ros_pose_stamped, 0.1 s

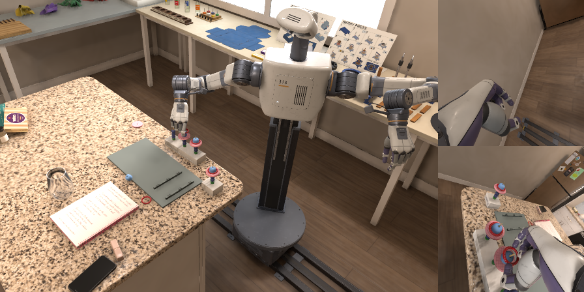R 272 -454 118, 0 -1 -100, 98 20 0, 21, tips 17 21 106, 17 72 107, 6 43 69, -9 40 62, -21 40 56. L 490 350 281, 0 0 -100, -97 -25 0, 14, tips 15 -26 125, 15 -67 125, 6 -43 74, -10 -40 66, -21 -39 60. Base. Camera 1521 -50 1072, -77 -15 -62, -21 98 3
right_pose: {position: {x: 0.2723, y: -0.4538, z: 0.1178}, orientation: {x: 0.631, y: 0.776, z: -0.002, w: 0.005}}
right_gripper: {position: 0.0214}
right_thumb: {thumb_x: 0.0165, thumb_y: 0.0212, thumb_z: 0.1058}
right_index: {index_x: 0.0167, index_y: 0.0718, index_z: 0.1071}
right_middle: {middle_x: 0.0065, middle_y: 0.0435, middle_z: 0.0693}
right_ring: {ring_x: -0.0095, ring_y: 0.0403, ring_z: 0.0617}
right_little: {little_x: -0.0210, little_y: 0.0396, little_z: 0.0555}
left_pose: {position: {x: 0.4903, y: 0.3503, z: 0.2808}, orientation: {x: 0.792, y: -0.611, z: 0.000, w: 0.002}}
left_gripper: {position: 0.0143}
left_thumb: {thumb_x: 0.0150, thumb_y: -0.0261, thumb_z: 0.1245}
left_index: {index_x: 0.0152, index_y: -0.0673, index_z: 0.1251}
left_middle: {middle_x: 0.0061, middle_y: -0.0435, middle_z: 0.0741}
left_ring: {ring_x: -0.0098, ring_y: -0.0404, ring_z: 0.0664}
left_little: {little_x: -0.0210, little_y: -0.0395, little_z: 0.0595}
base: {forward: 0.0000, left: 0.0000, turn_left: 0.000}

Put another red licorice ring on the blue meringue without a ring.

right_pose: {position: {x: 0.2719, y: -0.4541, z: 0.1040}, orientation: {x: 0.631, y: 0.776, z: -0.002, w: 0.006}}
right_gripper: {position: 0.0201}
right_thumb: {thumb_x: 0.0164, thumb_y: 0.0219, thumb_z: 0.1055}
right_index: {index_x: 0.0165, index_y: 0.0701, index_z: 0.1066}
right_middle: {middle_x: 0.0065, middle_y: 0.0434, middle_z: 0.0698}
right_ring: {ring_x: -0.0096, ring_y: 0.0404, ring_z: 0.0617}
right_little: {little_x: -0.0207, little_y: 0.0396, little_z: 0.0553}
left_gripper: {position: 0.0140}
left_thumb: {thumb_x: 0.0149, thumb_y: -0.0260, thumb_z: 0.1245}
left_index: {index_x: 0.0151, index_y: -0.0669, index_z: 0.1250}
left_middle: {middle_x: 0.0060, middle_y: -0.0437, middle_z: 0.0743}
left_ring: {ring_x: -0.0101, ring_y: -0.0397, ring_z: 0.0657}
left_little: {little_x: -0.0207, little_y: -0.0397, little_z: 0.0593}
base: {forward: -0.0001, left: -0.0001, turn_left: 0.000}
